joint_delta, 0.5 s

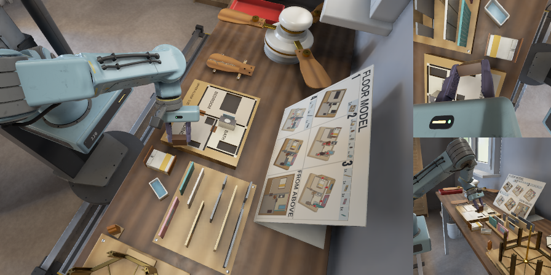R joints 41 53 75 127 -116 103 -65, 487 -18 121, 21 -49 -84, -92 -39 0, 39. Torso joints 449. Base. Camera 694 -287 688, -18 47 -87, 93 36 0

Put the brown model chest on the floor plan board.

R394542451387542602607494 B500500500
